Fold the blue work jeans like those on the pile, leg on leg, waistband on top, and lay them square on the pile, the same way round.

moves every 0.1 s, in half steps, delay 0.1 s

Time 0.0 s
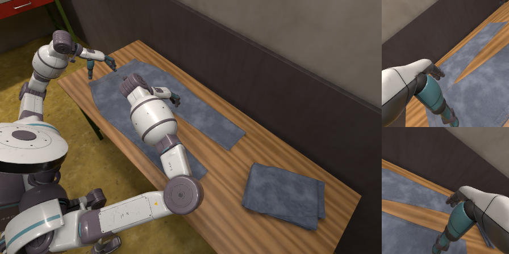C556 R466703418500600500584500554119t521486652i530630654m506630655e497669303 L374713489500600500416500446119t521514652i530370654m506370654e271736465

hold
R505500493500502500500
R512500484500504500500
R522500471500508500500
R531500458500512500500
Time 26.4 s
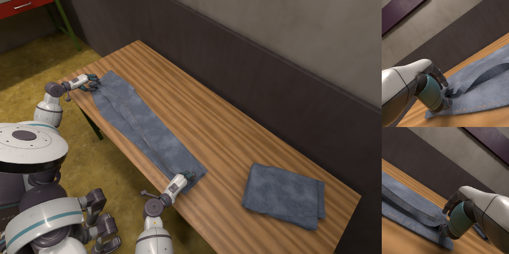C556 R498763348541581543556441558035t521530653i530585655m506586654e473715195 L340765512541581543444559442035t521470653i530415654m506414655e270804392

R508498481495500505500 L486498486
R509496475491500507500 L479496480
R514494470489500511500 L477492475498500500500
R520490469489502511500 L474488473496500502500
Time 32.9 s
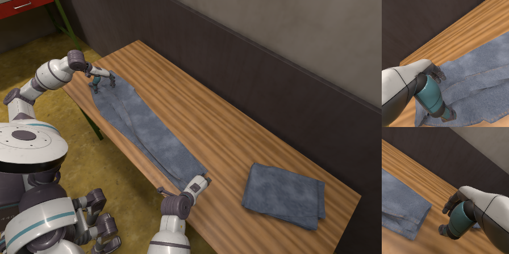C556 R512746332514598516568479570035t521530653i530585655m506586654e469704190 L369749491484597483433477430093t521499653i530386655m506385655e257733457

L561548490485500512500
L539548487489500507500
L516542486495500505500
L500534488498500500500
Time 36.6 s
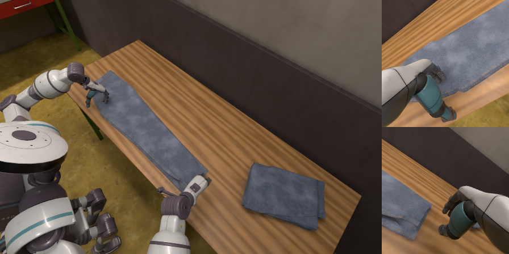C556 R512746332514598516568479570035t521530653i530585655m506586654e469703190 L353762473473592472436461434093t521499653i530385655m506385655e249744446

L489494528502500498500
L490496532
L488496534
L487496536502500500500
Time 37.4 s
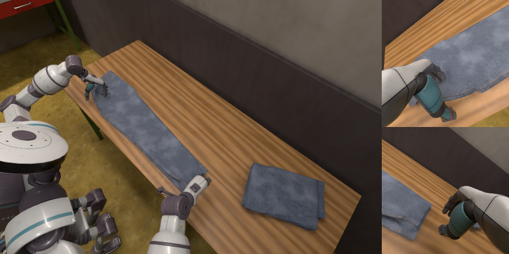C556 R512746332514598516568479570035t521530653i530585655m506586654e469703190 L348760488475593473435463433093t521499653i530385655m506385655e249745445

L485502538504500499500
L483504539
L481504539
L481506541
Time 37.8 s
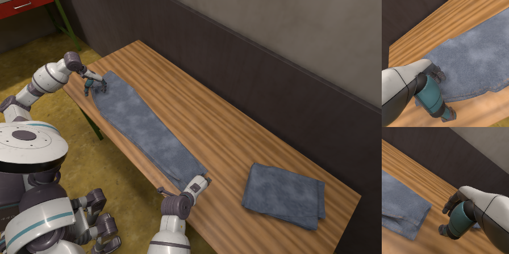C556 R512746332514598516568479570035t521530653i530585655m506586654e469703190 L344760496475593474435464433093t521499653i530385655m506385655e249745445

L483506537502500498500
L484506530
L482506520502500500500
L477504511e491502489
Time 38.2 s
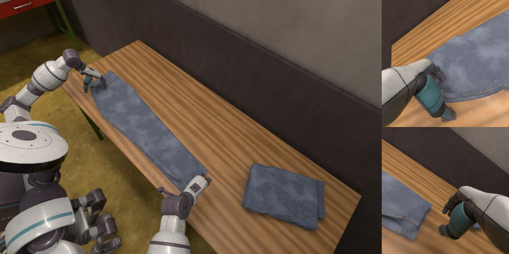C556 R512746332514598516568479570035t521530653i530585655m506586654e469703190 L341762503476594474435465433093t521499653i530385655m506385655e249746444

L467504498
L458504489
L456502486
L458502485
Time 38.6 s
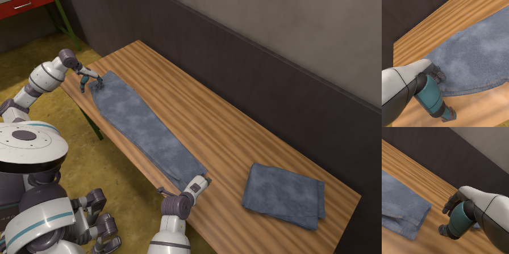C556 R512746332514598516568479570035t521530653i530585655m506586654e469703190 L333763503477594475435466432094t521499653i530385655m506384655e245750438

L458502485e474500469
L459502483e463484466
L461500481m500502500e472492469
L462500485e482506472
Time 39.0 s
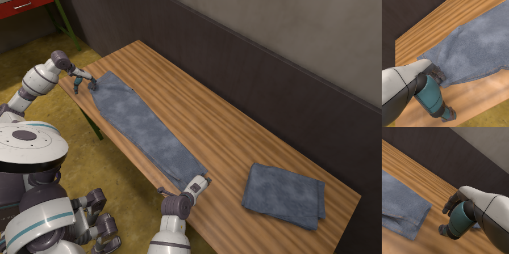C556 R512746332514598516568479570035t521530653i530585655m506586654e469703190 L324763500477594476434466432094t521499653i530384655m506385655e239750431

L466498488500500500500e481496474
L473492493m500499500e473478477
L475486495500500500500m500499500e480482484
R500500500 L478478499502500500500e491494491
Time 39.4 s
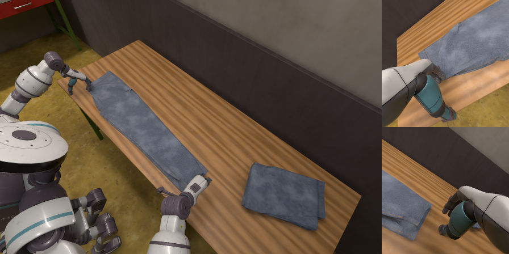C556 R512746332514598516568479570035t521530653i530585655m506586654e469703190 L318762497477594476434467432094t521499653i530384654m506386654e236748427

L482476500502500498500
L484474502
L486476504e496490502
L490478503502500500500e490478499
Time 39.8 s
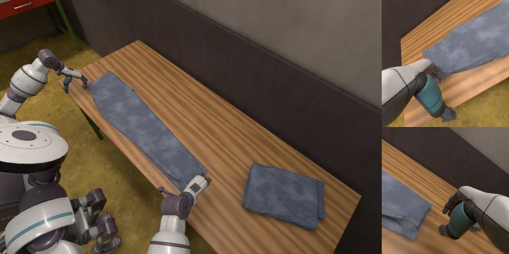C556 R512746332514598516568479570035t521530653i530585655m506586654e469703190 L313756498478595477434468432094t521499653i530385655m506385654e234747426

L494484503e488476498
L496488502e490478499
L498494502e492484499
L498498500e498494500
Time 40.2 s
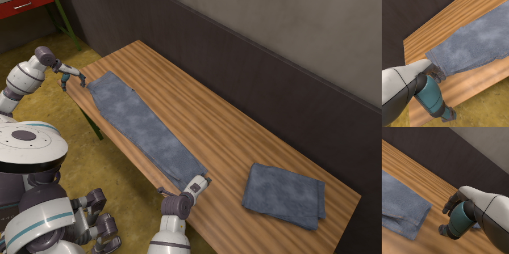C556 R512746332514598516568479570035t521530653i530585655m506586654e469703190 L312753498478595478434469432094t521499653i530385655m506385654e232743425

hold
hold
R500500502498496500500t500498500i500502500m500501500 L497496506500504498500t500498500i500502500m500502500
R501500506498492500500t500495500i500505500m500505500 L492490515501508496500t500494500i500505500m500505500
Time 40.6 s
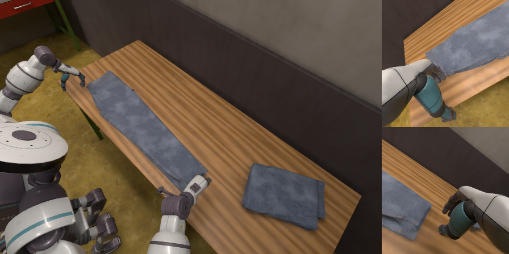C556 R512746332514598516567479571035t521530653i530585655m506586654e469703190 L312753498478595478434469432094t521499653i530385655m506385654e232743425

R503500510498486500500t500491500i500509500m500508500 L489486526501514496500t500491500i500508500m500509500
R503500510496480502500t500490500i500510500m500510500 L486484532503520496500t500489500i500510500m500510500
R506500511496474502500t500490500i500510500m500510500 L483478541503524494500t500496500i500503500m500501500
R504500516496470502500 L482474549503528492500t501487500i500509500m500504500
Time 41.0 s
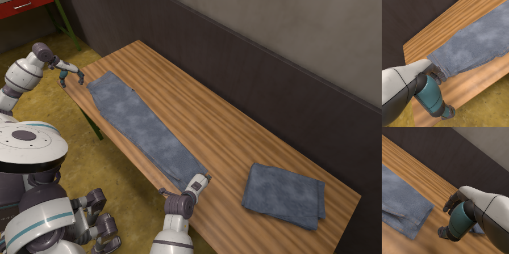C556 R513746334511598515558482579054t521521653i530596655m506595654e471703192 L309749504479596482424473440074t521489653i530395655m506395654e234742428

R504502518496468502500 L485476552505532491500t500499500i500502500
R505502520496466502500 L485478554505534491500t500497500i500503500m500503500
R505502520494464503500 L489480552505534491500t500503500i500499500m500501500
R505502520494464503500 L492482549505534491500i500499500
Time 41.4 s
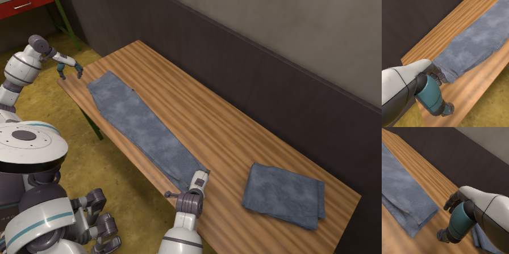C556 R513746338506599513537485592064t521516653i530600655m506600654e475703196 L306744516483598489410480460067t522485653i530399655m506397655e238739435

R503502520496466502500 L496484545505534491500
R500502518496466502500 L499488542505536491500t500501500
R498502518494464503500e526496531 L503492536507536491500
R499504520494464503500 L508494531505534491500
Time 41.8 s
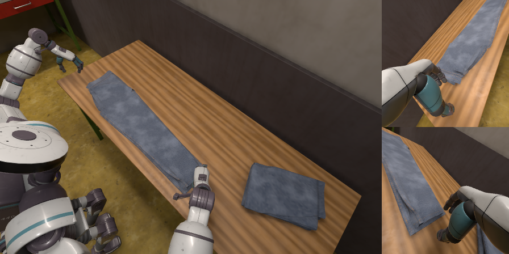C556 R513747341502599511514489598064t521516653i530600655m506600654e479704201 L305741525487599495402487482068t522486653i530398655m506397655e241736441

R498506518496464501500 L514498528501534494500e518470530
R496508519496464499500 L520500528501536494500
R496512519496466499500 L523504525499536496500
R494516519496466499500 L524506527499534496500
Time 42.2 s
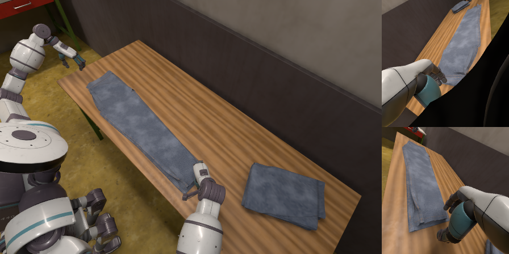C556 R512748346499600508483492598064t521516653i530600655m506600654e486704211 L309741532493600500401493513068t522486653i530398655m506397655e247729450

R495518521496464499500 L528506529499534496500
R494522519496464499500 L530508530500536498500
R494524519496466499500 L534512530500536498500
R492526519496466499500e524506547 L538514529499536496500
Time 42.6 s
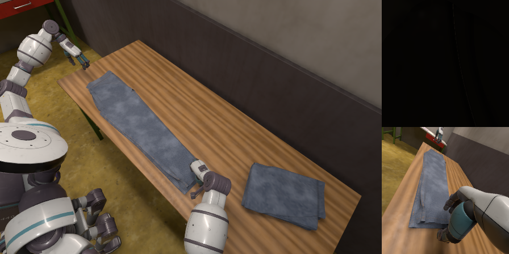C556 R511752349499600505460495592064t521516653i530600655m506600654e490707218 L314742538496600501407496536068t522486653i530398655m506397655e253722456

R490528519496466499500e522506546 L538514529499534496500
R492524517496468499500e520508544 L536514528500530498500
R494522515496474499500 L531514522500526498500
R493520511496480499500 L526514517500522498500
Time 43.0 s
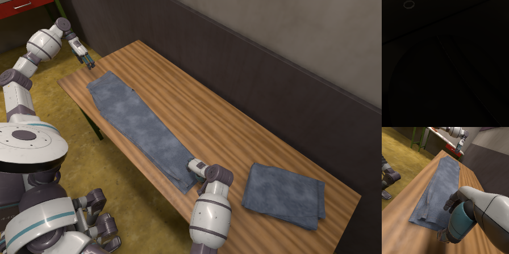C556 R509758353499600502436498577064t521516653i530600655m506600654e496709230 L323746545499600500421499561068t522486653i530398655m506397655e264709467

R495514509498484500500 L520510514500516498500
R497508506498488500500 L513508510500510500500
L507504505
L502500502502502500500
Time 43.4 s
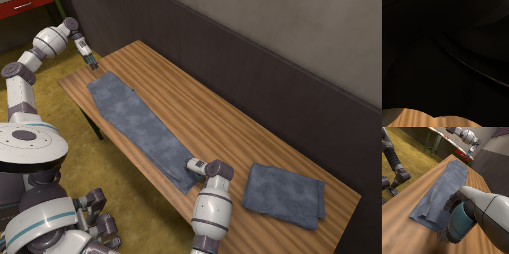C556 R508761355499600500428499569064t521516653i530600655m506600654e497710234 L327748548500600499428500569068t522486653i530398655m506397655e269704470

R500500498
hold
R500502500
R500510500502500502500
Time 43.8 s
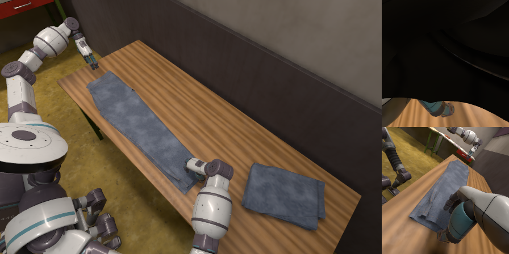C556 R508761355499600500428500569064t521516653i530600655m506600654e497710234 L327748548500600500428500569068t522486653i530398655m506397655e269704470

R502518500
R502524498504500503500
R502526498504500503500
R502526498502500504500
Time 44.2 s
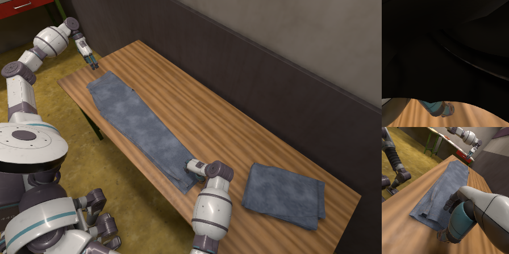C556 R508765355497600502428496569064t521516653i530600655m506600654e497713233 L327748548500600500428500569068t522486653i530398655m506397655e269704470

R502522500502500504500e500502500
R500512500e500500500
hold
hold
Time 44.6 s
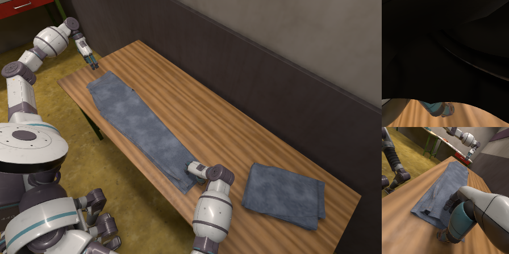C556 R509768355495600504428494569064t521516653i530600655m506600654e496714233 L327748548500600500428500569068t522486653i530398655m506397655e269704470

hold
R500506500
R500508500t500499500
hold
Ri500501499
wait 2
R498508502t500504500i500496500m500497500
R497508504t500505500i500495500m500495500
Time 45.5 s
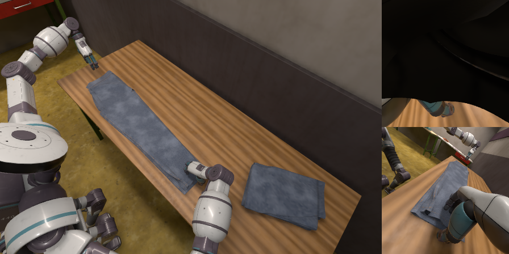C556 R509768355496600504428495569064t521516653i530601654m506600654e496714233 L327748548500600500428500569068t522486653i530398655m506397655e269704470

R495508505i500495501
R495508505i500495500m500495500
R495508505t500505500i500496500m500495500
R497508504i500495500
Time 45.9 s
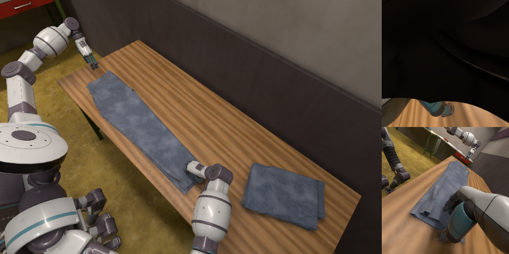C556 R508768355496600504428495569058t521517653i530595655m506596654e497714233 L327748548500600500428500569068t522486653i530398655m506397655e269704470

R497508504t500505500m500496500
R495508505t500505500i500496500m500496500
R495508505t500506500i500495500m500496500
R497508504i500496500m500496500
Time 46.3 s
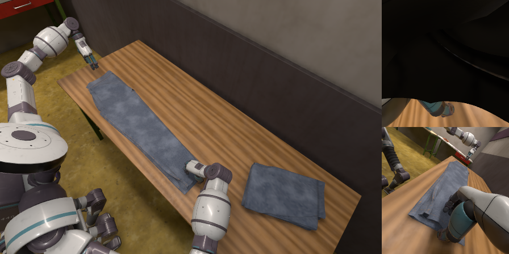C556 R507768356496600504428495569052t521518653i530591654m506591654e497714234 L327748548500600500428500569068t522486653i530398655m506397655e269704470

R497508504t500506500i500496500m500496500
R495508505t500506500i500495500m500496500
R495508505t500507499m500496500
R497508504i500496500m500496500
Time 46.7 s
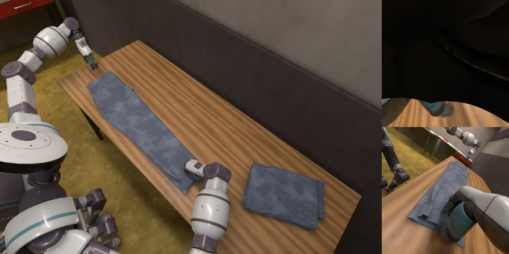C556 R506768357496600504428495569043t521521654i530585654m506585654e497714234 L327748548500600500428500569068t522486653i530398655m506397655e269704470

R497508504t501507500i500496500m500496501
R497508504i500496500
R497508504t500505500i500496500m500496500
R495508505t500506500i500496500m500495500
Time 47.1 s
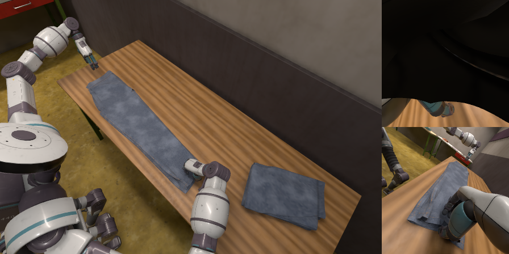C556 R505768358496600504428494569033t521526654i530580654m506580654e497715235 L327748548500600500428500569068t522486653i530398655m506397655e269704470

Rt500507499i500496500
R496508502t500507500i500497501m500496501
Rt500507500i500496501m500496501
Rt500506500i500496500m500496500
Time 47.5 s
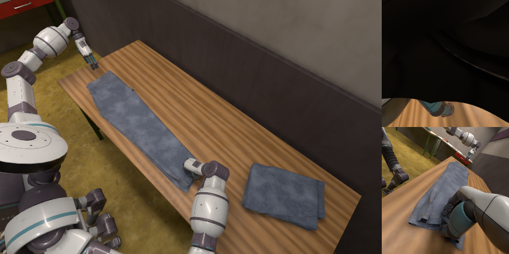C556 R504768359496600504428494569023t521531653i530575654m506575654e497715235 L327748548500600500428500569068t522486653i530398655m506397655e269704470

Rt500506500i500494500m500495500
Rt500507500i500494500m500494500
Rt500507500i500499500
Rt501508499i500500499m500494499
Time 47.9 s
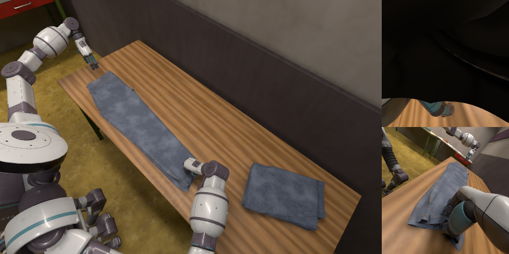C556 R504768360495600504428494569014t521537654i530571656m506571655e497715235 L327748548500600500428500569068t522486653i530398655m506397655e269704470

Rt501509499m500499499
Rt501509499
Rt501513496i500491497m500495497
Rt503522492i500483494m500490496
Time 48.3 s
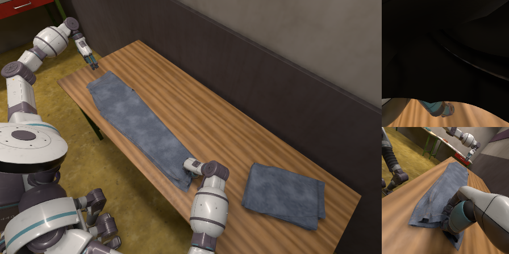C556 R504768359495600505428494569009t521542654i530572655m506570655e497715235 L327748548500600500428500569068t522486653i530398655m506397655e269704470

Rt504530487i499477491m501487495
R502504500
R500494500
R498482502498500498500e502484504
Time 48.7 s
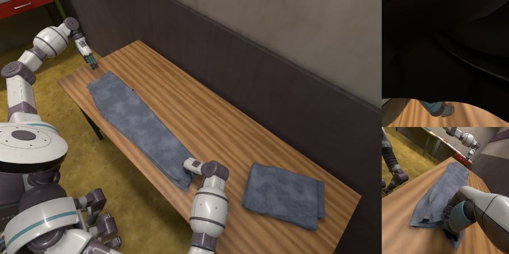C556 R503768360495600504428494569002t521546653i529569654m506568655e497715235 L327748548500600500428500569068t522486653i530398655m506397655e269704470

R495468507m500488495
R491458509498500496500
R487458512t504528488
R486458514498500498500
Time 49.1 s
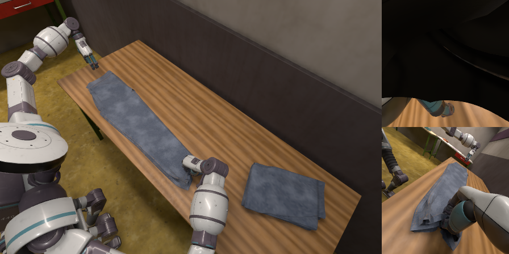C556 R502761361497600503428496569002t521546653i528569654m506567655e498711237 L327748548500600500428500569068t522486653i530398655m506397655e269704470

R486460516498500498500
R484460518498500498500t504529488e506476515
R480462519498500498500
R482468518498500498500
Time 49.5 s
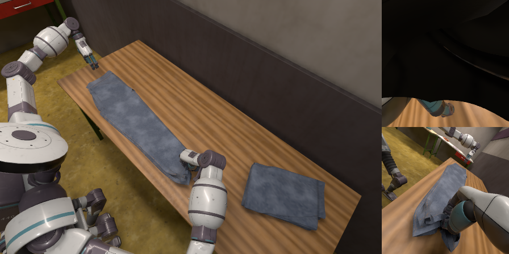C556 R499752365498600501428498569002t521546653i528569654m506567655e500706241 L327748548500600500428500569068t522486653i530398655m506397655e269704470

R486478516i500479492
R491486509
hold
R500498500i502479491m501489494
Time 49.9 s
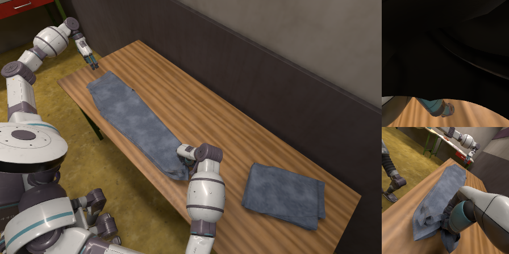C556 R496748367499600500428499569002t520546653i527568655m505567655e500705243 L327748548500600500428500569068t522486653i530398655m506397655e269704470

Rt505530488
hold
Rm501489495
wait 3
R497492504
R491484509
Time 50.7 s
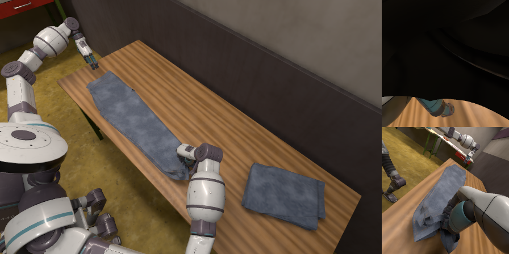C556 R496748367499600501428499569002t521545653i528568655m505566655e500705243 L327748548500600500428500569068t522486653i530398655m506397655e269704470

R484478514
R478474519
R475466525e507480523
R471462528e507478525
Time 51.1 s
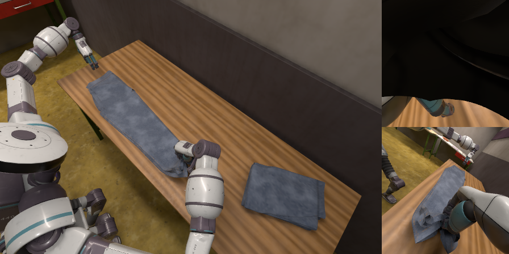C556 R493744370499600501428499569002t521545653i528568655m505566655e501704245 L327748548500600500428500569068t522486653i530398655m506397655e269704470

R466458533e506474531
R459454540
R455456542
R452462547
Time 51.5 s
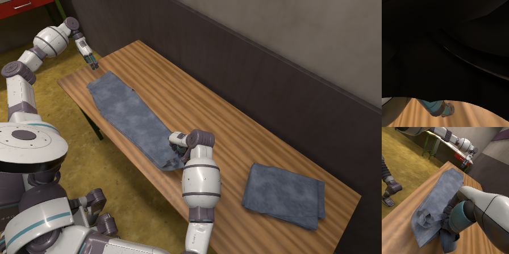C556 R484733379499600500428499569002t521545653i528568655m505566655e503698255 L327748548500600500428500569068t522486653i530398655m506397655e269704470

R450460551500500498500
R448462551498500496500e505466556
R444466552496500497500e502458564
R442468554496500497500e501464566
